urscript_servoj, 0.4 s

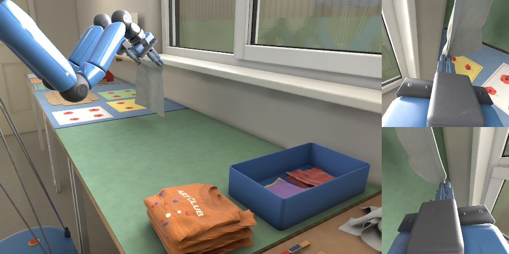R joints -22 31 109 -15 -99 -76, 649 -51 1065, 68 0 -73, 73 0 68, 2. L joints -5 26 116 -4 -100 -87, 647 177 1058, 68 0 -74, -74 0 -68, 3. Torso joints 638. Base. Camera 68 -1204 1209, 51 80 -32, 84 -54 0
servoj([-0.3754, 0.5355, 1.9108, -0.2564, -1.7309, -1.3275]) # right
rq_move(248) # right
servoj([-0.0915, 0.4610, 2.0250, -0.0616, -1.7452, -1.5148]) # left
rq_move(248) # left
set_torso([0.638])
set_base([0.000, 0.000, 0.0000])

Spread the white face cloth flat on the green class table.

servoj([-0.3943, 0.5472, 1.9294, -0.2808, -1.7223, -1.3266]) # right
rq_move(250) # right
servoj([-0.0780, 0.4729, 2.0497, -0.0566, -1.7462, -1.5276]) # left
rq_move(244) # left
